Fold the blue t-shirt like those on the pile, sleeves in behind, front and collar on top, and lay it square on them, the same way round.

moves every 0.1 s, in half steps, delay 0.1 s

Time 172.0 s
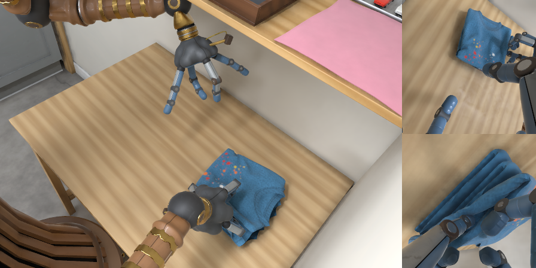C551 R534724358540582541557443558014t500501678i534500632m500535632r466500632e447646245 L522678430539578452539439432071t500546678i646500657m500455679r357500660e391638467

L533504490t500517500m500482500
L537504489500496498500t500517500m500482500
Rt500498502 L539506487500496498500t500517500m500482500
L541506485500494498500t500517500m500482500
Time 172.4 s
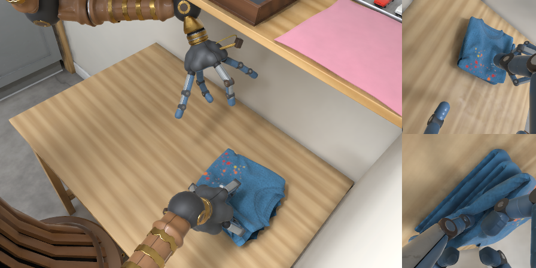C551 R534724358540582541557443558015t500500678i534500632m500535632r466500632e447646246 L531680428541578452541438433115t500568679i646500657m500433679r357500660e397636468

L543506485498494498500t500514500m500485500
L545510481498494498500
Rt500497502 L547510481500494498500e544488497
L546510477500494498500
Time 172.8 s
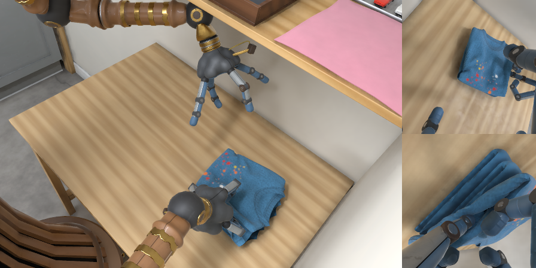C551 R534724358540582541557443558014t500501679i534500632m500535632r466500632e447646245 L541682424543577453543437436148t500584679i646500657m500417679r357500660e406635466

L546510477500494498500
Rt500495502 L544512473500494498500
L544512471500494498500
Rt500495501 L544514469500494496500
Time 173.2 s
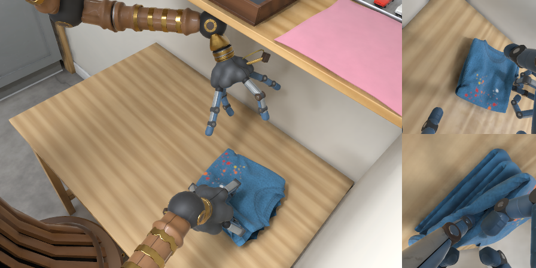C551 R534724358540582541557443558014t500501679i534500632m500535632r466500632e447646245 L552685419545577454545436438149t500584679i646500657m500416679r357500660e415633464

L542516467500492496500e541492483
L540516467500492498500
L540516467500494498500
Rt500497502 L540516467498494498500
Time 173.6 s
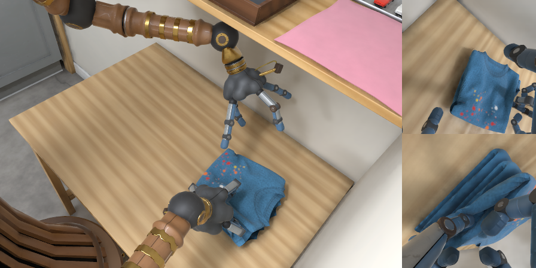C551 R534724358540582541557443558016t500499678i534500632m500535632r466500632e447646245 L562689412548576456548436440149t500584679i646500657m500416679r357500660e424631460

L538516467
L536518466500494498500
Rt500497502 L534518468500494498500e544488477
L532516468500496500500
